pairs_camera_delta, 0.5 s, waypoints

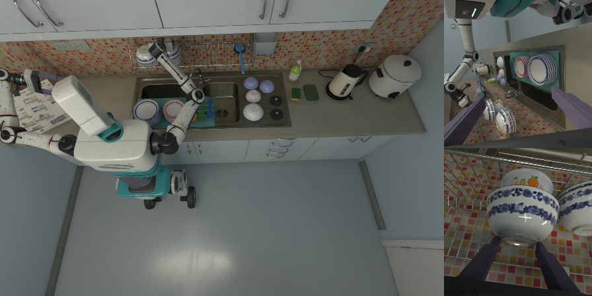R -338 -642 1296, -1 -57 82, -100 3 1, 69. L -875 -336 1192, 87 10 49, -49 39 78, 128. Base. Camera 1350, -2 -39 -92

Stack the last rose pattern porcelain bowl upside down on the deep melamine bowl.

R: position x=-2 y=-8 z=+12 rotation rx=+0.5 ry=-0.2 rz=+0.0 grip=-10 | L: position x=+0 y=+0 z=+0 rotation rx=+0.0 ry=+0.1 rz=+0.0 | base forward=+0 left=+0 turn_left=+0.0
